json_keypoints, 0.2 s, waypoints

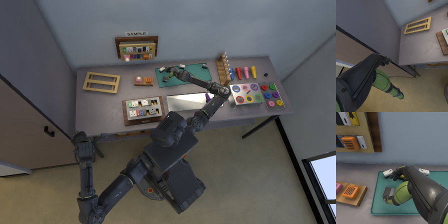R 513 -399 75, 41 41 -81, 72 -69 1, 57, tips 15 11 125, 23 83 126, 7 83 125, -10 41 66, -22 39 59. L 302 357 306, 0 0 -100, -100 0 0, 96, tips 15 12 123, 21 -106 124, 4 -106 125, -13 -107 122, -28 -104 102. Base. Camera -131 301 1377, 26 -35 -90, -63 -77 11
{"right": {"points": [463.7, -448.5, 173.1, 484.9, -372.1, 75.2, 540.3, -425.5, 75.7], "thumb": [14.9, 10.8, 124.5], "index": [23.4, 82.8, 125.6], "middle": [6.8, 82.6, 124.9], "ring": [-9.8, 40.5, 65.7], "little": [-21.5, 38.8, 59.5]}, "left": {"points": [301.9, 356.6, 425.6, 243.8, 356.5, 305.6, 359.8, 356.5, 305.6], "thumb": [15.0, 12.0, 123.1], "index": [21.1, -105.7, 124.2], "middle": [4.0, -106.2, 125.3], "ring": [-12.6, -106.9, 121.5], "little": [-28.2, -104.4, 102.2]}, "base": [0.0, 0.0, 0.000]}

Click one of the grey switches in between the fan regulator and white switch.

{"right": {"points": [464.7, -448.0, 172.5, 485.7, -371.4, 74.6, 541.3, -425.1, 75.1], "thumb": [14.9, 11.3, 124.7], "index": [23.4, 82.4, 125.6], "middle": [6.8, 82.7, 124.9], "ring": [-9.9, 40.7, 65.3], "little": [-20.9, 39.4, 59.7]}, "left": {"points": [301.9, 356.5, 425.7, 243.8, 356.4, 305.7, 359.8, 356.4, 305.6]}, "base": [-0.1, 0.0, 0.000]}
